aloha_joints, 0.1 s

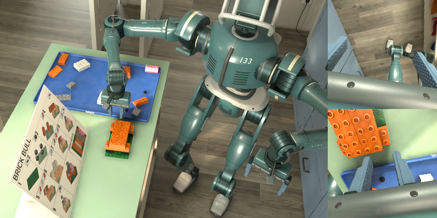R joints 75 66 -79 110 -97 90 17, 420 -315 92, 0 -1 -100, 45 -89 1, 35. L joints 109 64 -97 102 100 -97 39, 441 329 221, 0 0 -100, 0 -100 0, 110. Torso joints 365. Base. Camera 1268 391 1335, -59 -34 -74, -56 82 8
[1.894, 1.118, -1.698, 1.789, 1.745, -1.700, 0.675, 1.00, 1.308, 1.156, -1.384, 1.926, -1.697, 1.563, 0.290, 0.32, 0.365, 0.000, 0.000, 0.000]

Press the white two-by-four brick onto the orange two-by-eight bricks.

[1.893, 1.118, -1.699, 1.789, 1.744, -1.698, 0.675, 1.00, 1.276, 1.328, -1.370, 1.972, -1.670, 1.530, 0.186, 0.40, 0.365, 0.000, 0.000, 0.000]
